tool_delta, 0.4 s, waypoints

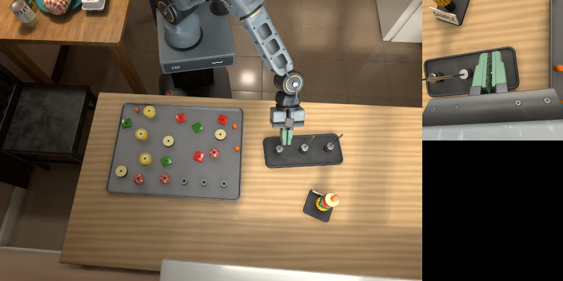R 207 880 330, 3 70 -71, -100 0 -4, 4. Camera 1865, -3 94 35, 100 4 0

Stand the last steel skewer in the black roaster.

R500500500500500500526
